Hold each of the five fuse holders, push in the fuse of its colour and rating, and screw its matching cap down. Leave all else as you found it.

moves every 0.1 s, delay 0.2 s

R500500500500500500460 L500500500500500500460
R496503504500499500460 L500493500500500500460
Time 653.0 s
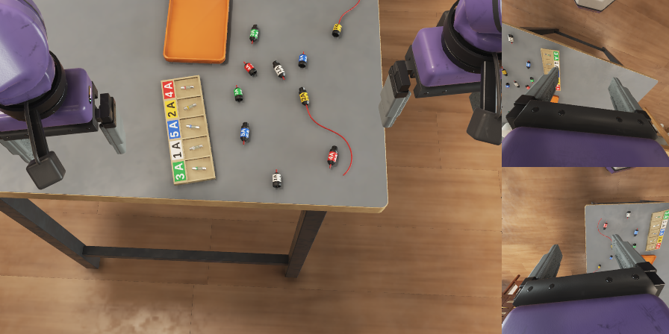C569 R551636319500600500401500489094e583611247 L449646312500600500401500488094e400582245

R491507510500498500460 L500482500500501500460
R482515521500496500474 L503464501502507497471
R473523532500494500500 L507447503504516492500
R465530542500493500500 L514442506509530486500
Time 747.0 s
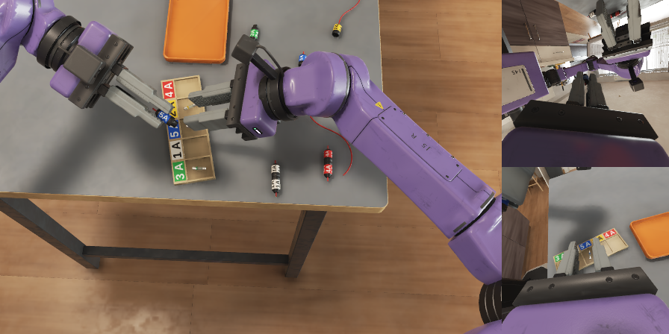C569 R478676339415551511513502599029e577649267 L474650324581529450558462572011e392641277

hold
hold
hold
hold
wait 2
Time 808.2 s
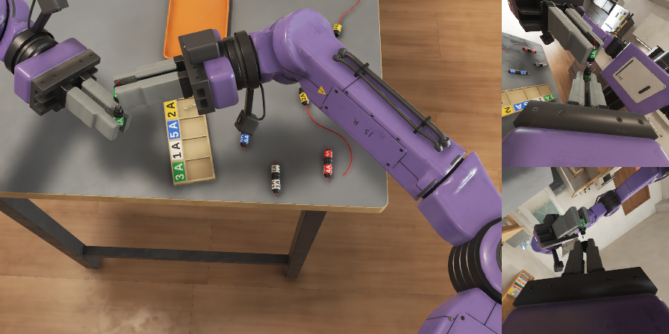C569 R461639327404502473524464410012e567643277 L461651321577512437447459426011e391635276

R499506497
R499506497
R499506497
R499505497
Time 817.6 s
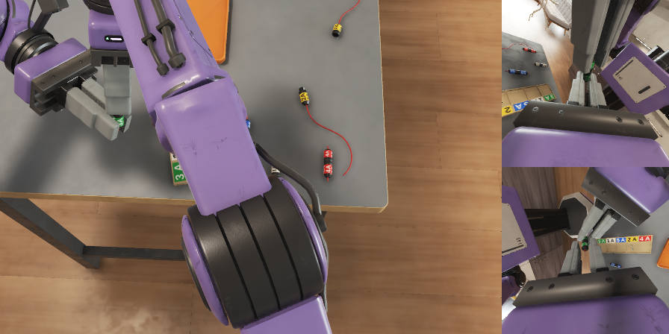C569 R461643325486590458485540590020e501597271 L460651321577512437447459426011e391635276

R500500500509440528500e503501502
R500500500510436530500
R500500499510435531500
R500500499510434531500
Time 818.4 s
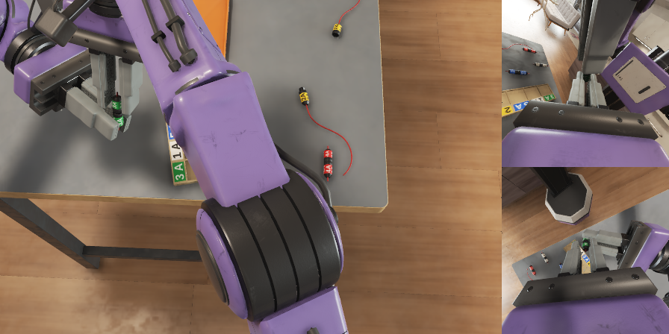C569 R461643325486590458402495521020e504597272 L460651321577512437447459426011e391635276

R500500500511434531500
R500500500511434531500
R500500500510434531500
R500500500510434531500
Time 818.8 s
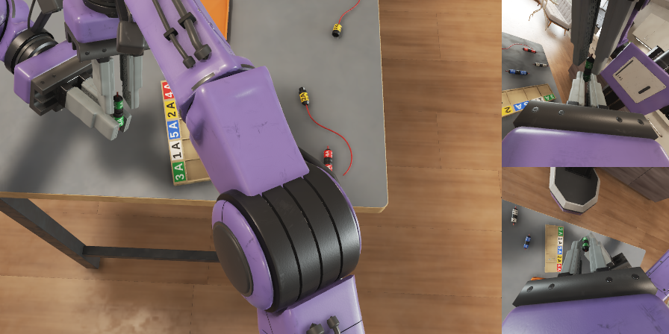C569 R461643325486590458420465451020e507598274 L460651321577512437447459426011e391635276

R500500500510434531500
R500500500510434531500
R500500499510434531500
R500499500511434531500
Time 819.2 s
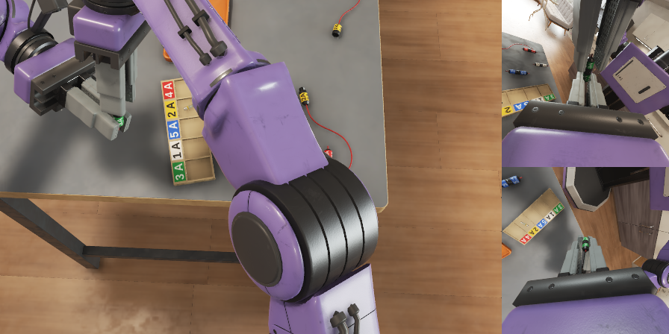C569 R461643325486590458487456411020e511599276 L460651321577512437447459426011e391635276

R500500500510434531500
R500500500510435531500
R500500500510435531500
R500500500510435531500
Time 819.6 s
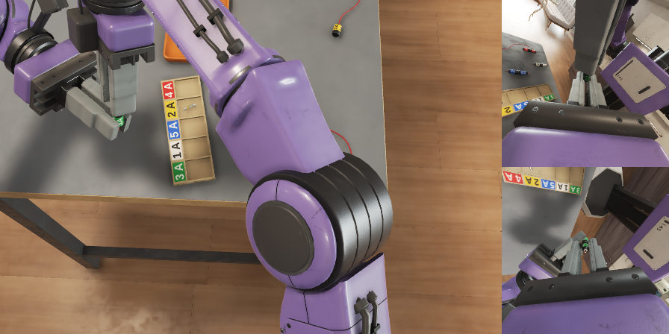C569 R461643325486590458562474426020e514601278 L460651321577512437447459426011e391635276

R500500500511434531500
R501499500511434531500
R500500500510434531500
R500499500510434531500
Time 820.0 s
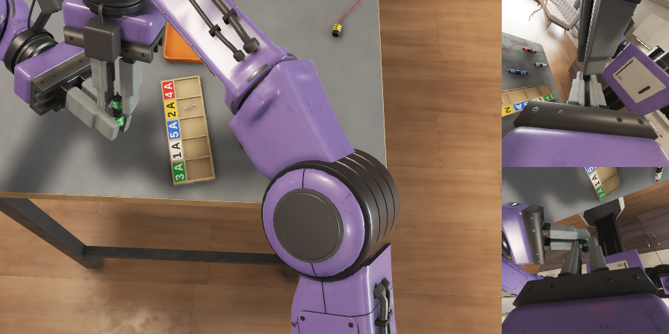C569 R461644325486590458599508485020e517605281 L460651321577512437447459426011e391635276

R500500500510434531500
R500500500510434531500
R500500499510434531500
R500500499510435531500
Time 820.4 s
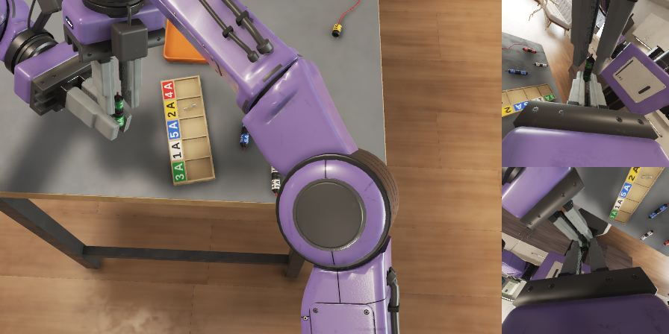C569 R461643325487590458575537555020e519610284 L460651321577512437447459426011e391635276

R500500500510435531500
R500500500508445526500
R500500500505464517500
R500500500
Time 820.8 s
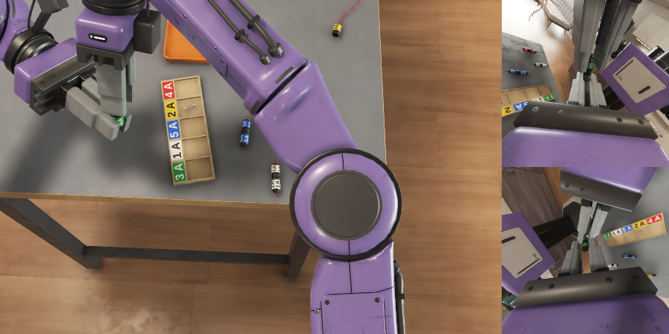C569 R461643325486590458506543590020e521615286 L460651321577512437447459426011e391635276

hold
hold
hold
R500500500500500500481
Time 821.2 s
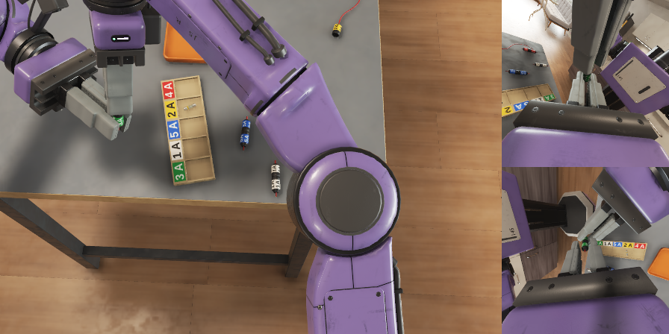C569 R461643325486590458471537588020e521618287 L460651321577512437447459426011e391635276

hold
hold
hold
hold
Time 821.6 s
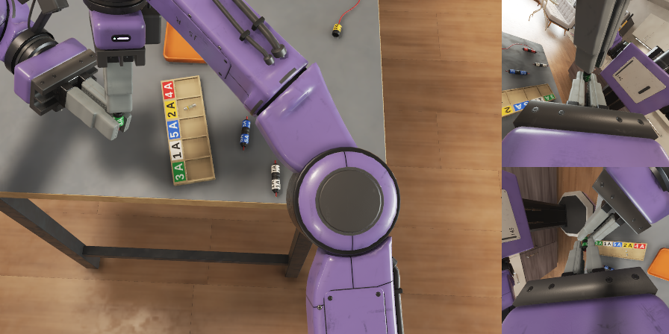C569 R461643325486590458471537588012e521618287 L460651321577512437447458426011e391636276

hold
R500500499497520490500
R500500499494540481500e500490496
R500500499491557473500
R500500499491563470500
R500500500490565469500
R500500500490566469500
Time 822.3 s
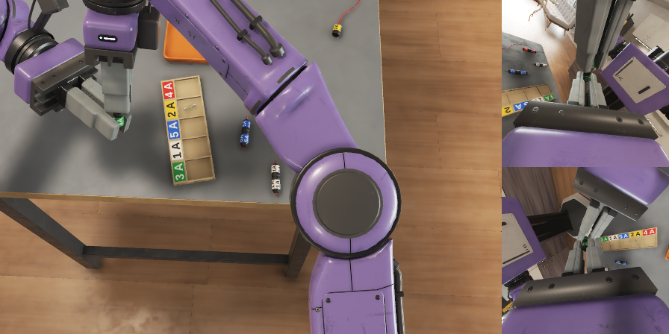C569 R461643325486590458497542591012e521615286 L460651321577512437447458426011e391636276

R500500500490566469500
R500500500490566469500
R500500500490566469500
R500500500490565469500
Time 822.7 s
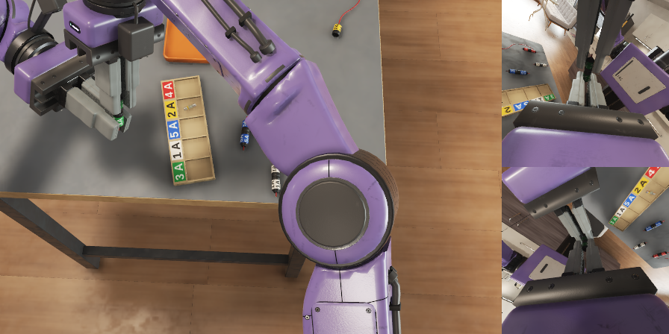C569 R461643325486590458575537554012e519609283 L460651321577512437447458426011e391636276

R500500500490565468500
R500500500490565468500
R501500500490566468500
R501500500490566469500
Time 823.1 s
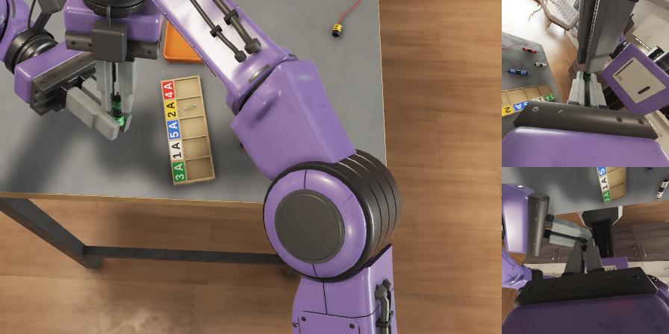C569 R461643325486589458599509486012e517604280 L461651321577512437447458426011e391636276

R501500500490566469500
R501500500490565469500
R500500500490565468500
R500500500490565468500
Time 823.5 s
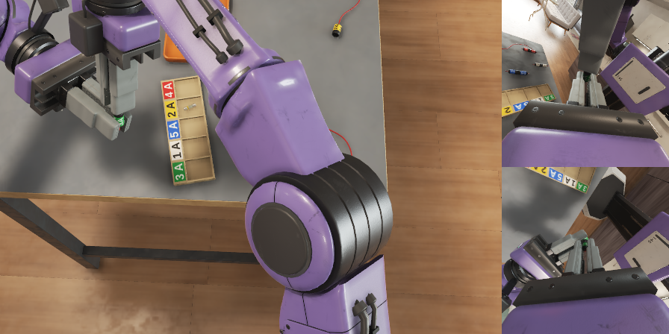C569 R461643325486590458569478431012e513600277 L461651321577512438447458426011e391636276

R501500500490566468500
R501500500490566469500
R501500500490566469500
R501500500489565469500
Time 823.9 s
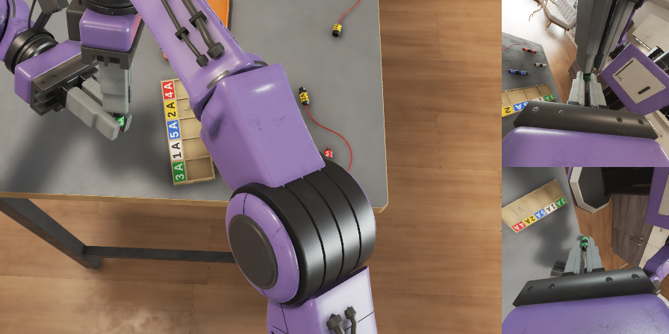C569 R460644325486590458487456411012e509599275 L461651321577512437447458426011e391636276

R501500500489565469500
R500500500490566469500
R500499500490566469500
R500499499490566469500
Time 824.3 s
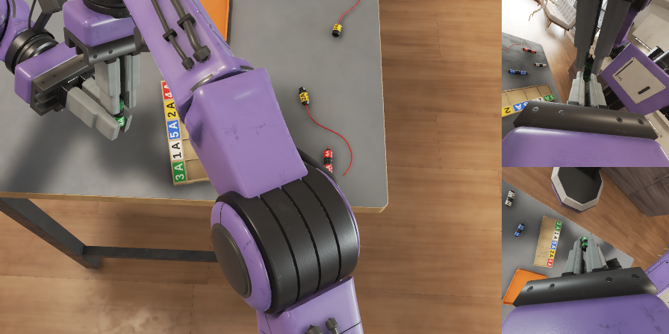C569 R461644325486590458421464451012e506598273 L461651321577512437447458426011e391636276

R500499499490566469500
R501500500490566469500
R501500500489566469500
R500499500489566469500
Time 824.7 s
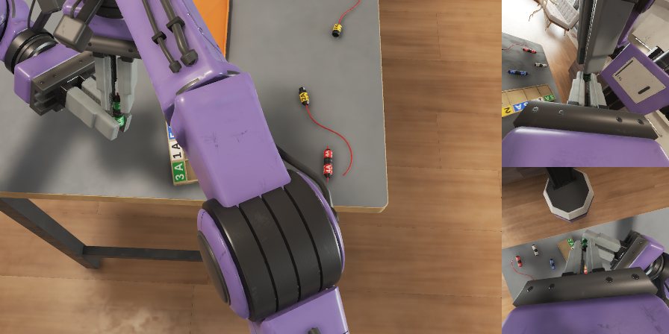C569 R461643325486590458401490512012e504597272 L461651321577512437447459426011e391636276

R500499500489566469500
R500499500490562470500
R500499500493546478500
hold
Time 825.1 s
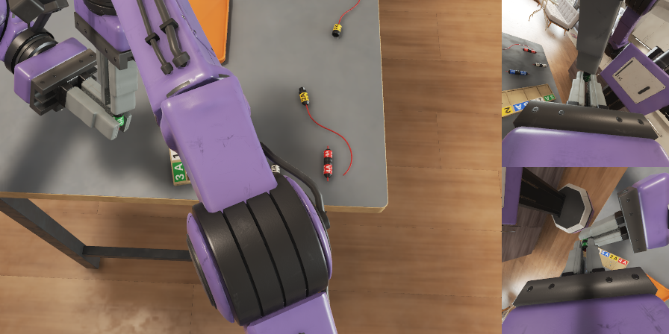C569 R461644325486590458444528578012e502597271 L461651321577511437446459426011e391636276

R501500500499511495500
hold
hold
R500499500
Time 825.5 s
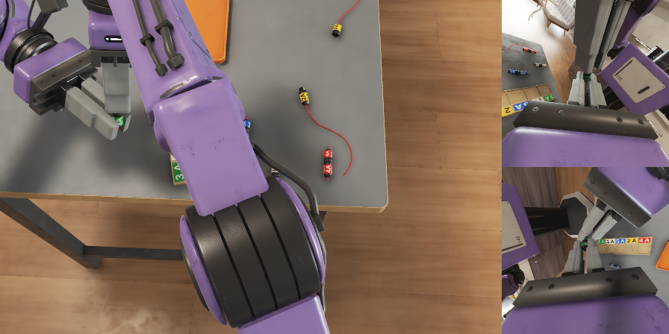C569 R461644325486590458484540590012e501597271 L460651321577511437446459427011e391636276

hold
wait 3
R500499500500500500510
R500499500500500500508
R500500500
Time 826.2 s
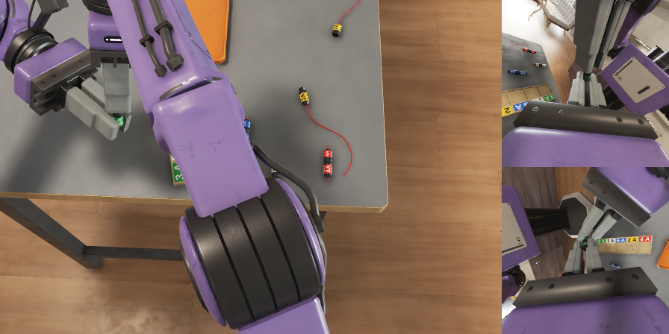C569 R461644325486590458485540590011e501597271 L460651321577511437446459427011e391636276

hold
R500501500499502503500
R500500500498505509500
R500500500497509518500
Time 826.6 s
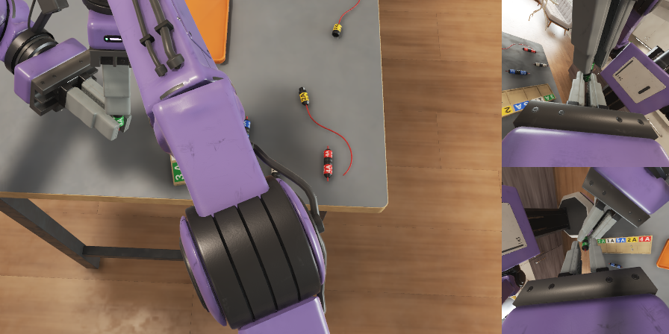C569 R461643325486590458485540590019e501597271 L460651321577512437447459426011e391636276

R501500499496512528500e527479491
R501501499495515536500
R501500499494517540500
R501500500494519541500
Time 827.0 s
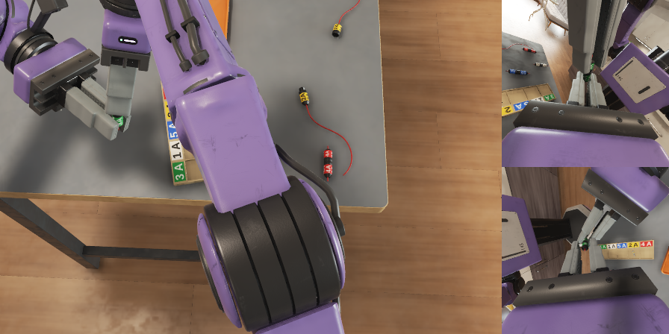C569 R460644325470585457485540590019e505594269 L460651321577512437447459426011e391636276

R501500500494519541500e544491496
R501500500494518539500
R501500500494516535500
R501500500495512527500
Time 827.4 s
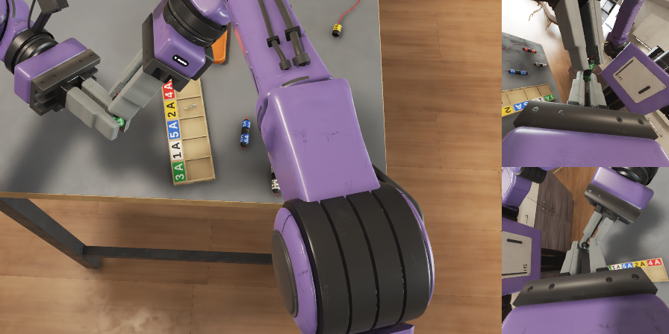C569 R461644325430560462485540590019e519588267 L461651321577512437447459426011e391635276

R501500500497508517500
R500500500499504508481
hold
R499500500500500500500
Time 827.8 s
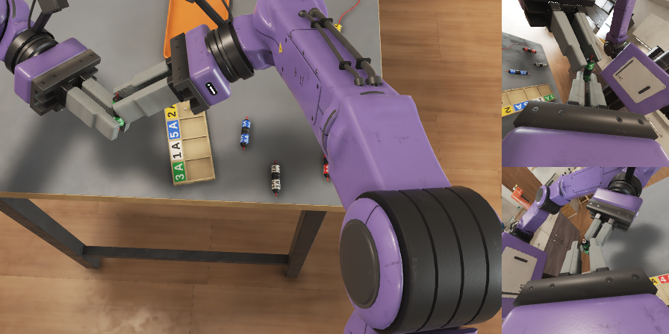C569 R461644325409531471485540590019e529589268 L461651321577512437447459426011e391635276

R500500500
hold
hold
L500500500500500500513
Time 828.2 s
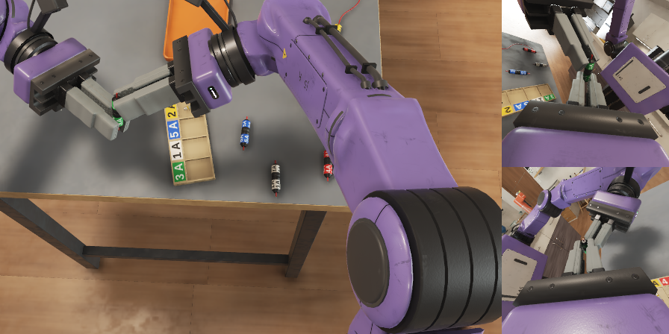C569 R461644325408529472485540590011e530589268 L460651321577512437447459426011e391635276

hold
hold
hold
L498500500500500500512
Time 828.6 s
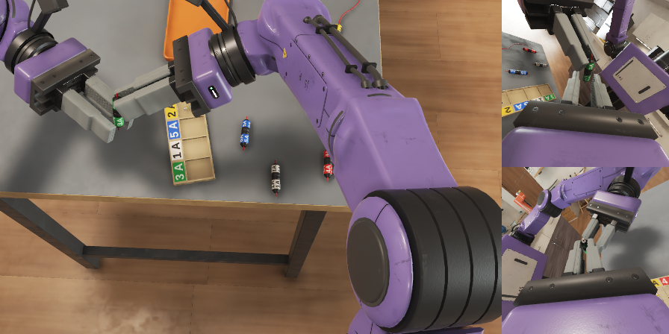C569 R461644325408529472485540590011e530589268 L460651321577512437447459426024e391636276

L490499502
L480499504500499500500
L468500506500493501500
R501498499 L463502506500486501500
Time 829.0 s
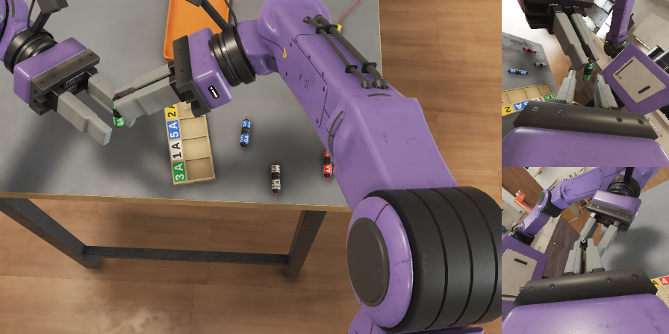C569 R461644325408529472485540590011e530589268 L460651321577512437446459426036e391636276

R508493498502500500500e502495495 L470504503501478502500
R517487498507499500500e506492490 L483507499501472502500e432471469
R530487502523496499500e506489485 L499510495502468502500
R539491509540492498500e505487483 L512513493502466502500
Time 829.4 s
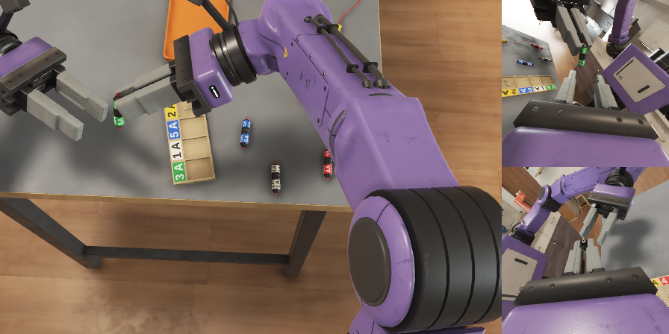C569 R462644325408529472485540591011e530589268 L450651323584512447456458421036e379632273

R541500517556487497500e499488485 L524513492502465502500
R538508523565483495500e493490488 L533513492502465502500
R533516526569478492500e487492492 L545513493502466502500
R530521527569475489500e483494494 L555513494502468502500
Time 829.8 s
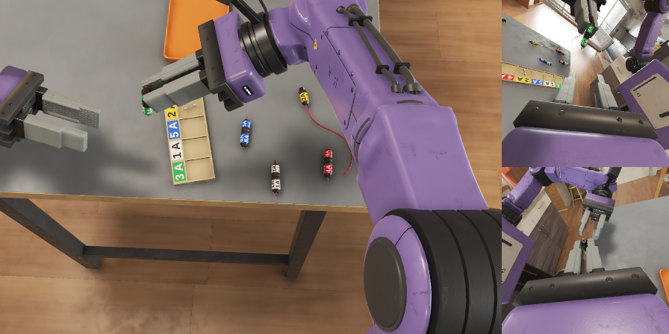C569 R472641327410539478480507598011e532585263 L452655321597514479487459410036e360623262

R528525528568471485500 L561510497501476502500
R527527529566469483500 L561508499500483501500
R525530529563466480500 L551504501
R523533530560463477500e478502502 L539502502
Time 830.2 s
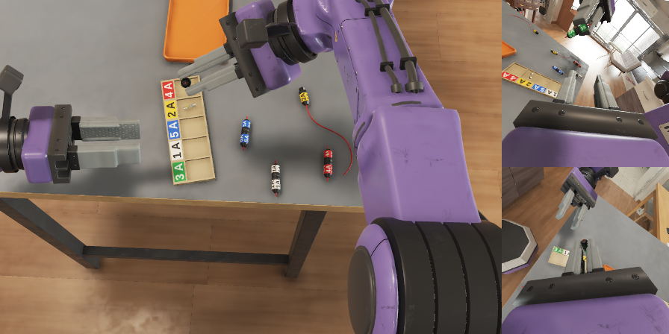C569 R481645334417556491459450576011e528583261 L465658320598515510515460410036e356622258

R522536529557461474500e475504504 L524500502500498500500
R521538529554458472500e475506506
R520543528551457469500
R520549528546456468500
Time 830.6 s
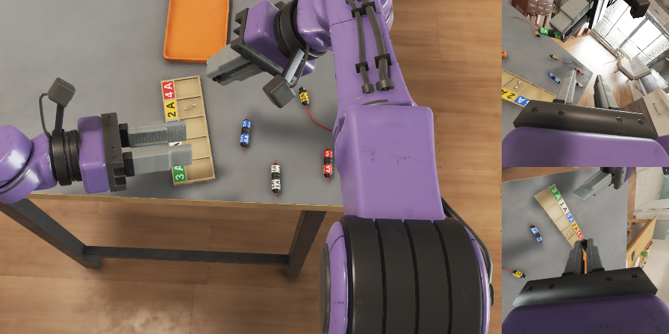C569 R490656344433574510426433501011e522584261 L481659320597516521525460412036e362625263

R517554525539460469500
R514555521530467473500
R509550514520477481500e490516516
R505542508512486488500e493514514
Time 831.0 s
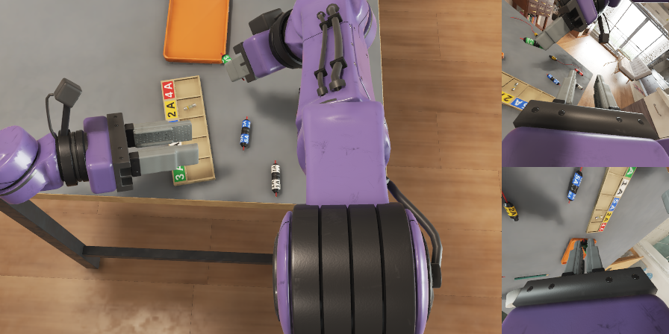C569 R496670353451584524425474439011e516587265 L482659320596516521526460412036e363626264

R502531503
R501522501
R500514500
R500508500501500500500
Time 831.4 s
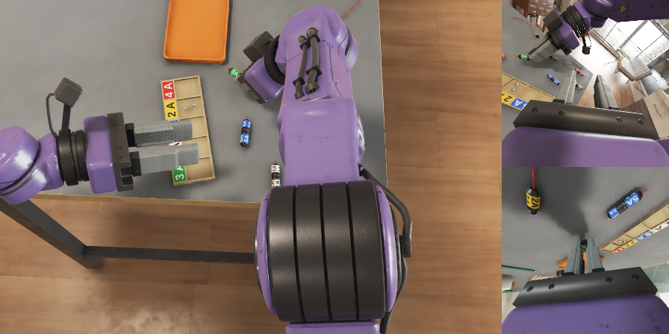C569 R498684357460587530438499422011e514591270 L482659320596516521526460412036e363626264

hold
R500502500
hold
hold
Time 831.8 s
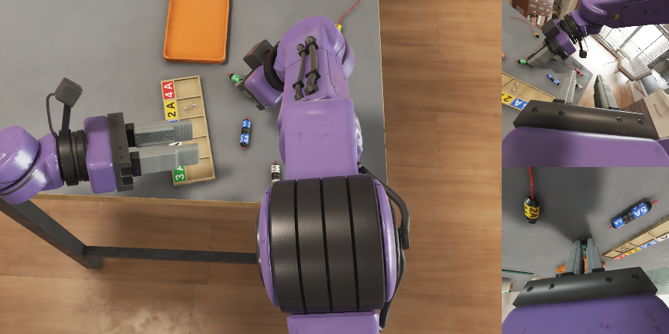C569 R498688357461587531438500421011e514593271 L482659320596516521526460412036e363626264

hold
R500500500500500500510
R500500499500500500509
hold
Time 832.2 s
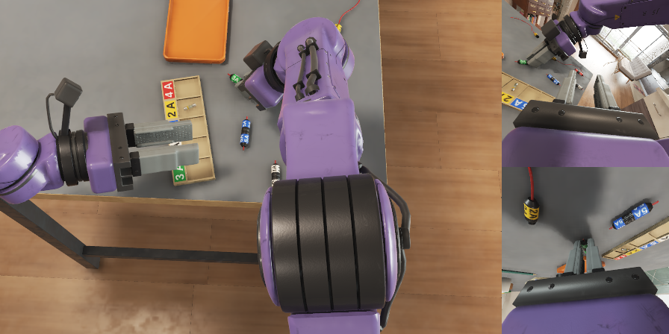C569 R498688357461586531438500421011e514593271 L482659320596516521526460412036e363626264

hold
R500498500
R500491500
R501481500499501499508
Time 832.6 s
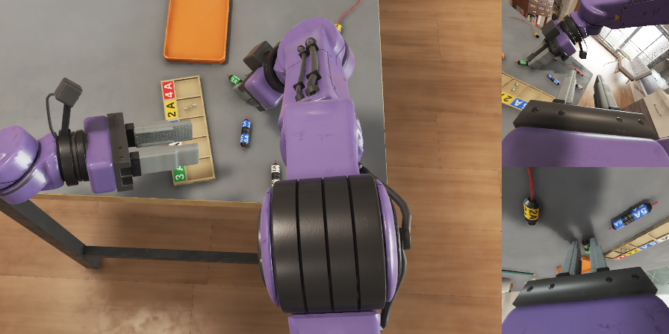C569 R498688357461586531438500421020e514593271 L482659320596516521526460412036e363626264

R505467500496504498500
R510457499492509497500
R520458499485516494500
R529467499480523490500e479505500
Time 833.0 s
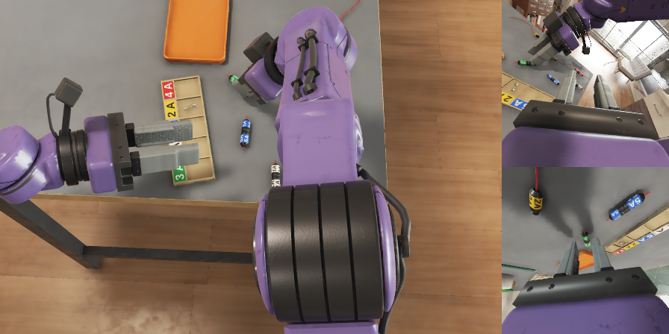C569 R499684357462587531437500422028e513591269 L482659320596516521526460412036e363626264

R537482499476529486500e479516510
R541496499474533483500e482525519 L500500500
R540511499476534482500e488531524
R537522499480532483500e492534526
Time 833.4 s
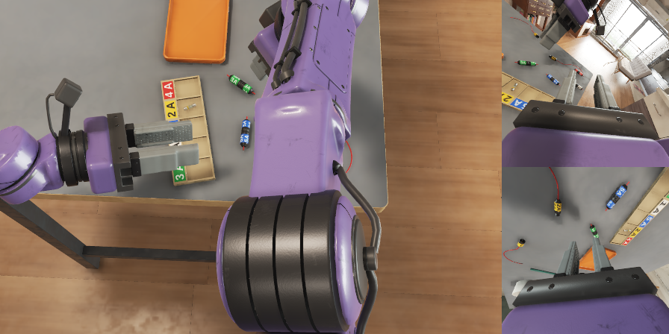C569 R508672357477596519419492441028e508591268 L482659320596516521526460412036e363626264

R527527499487523487500
R516525500493514492500
R507517499497506496500
hold
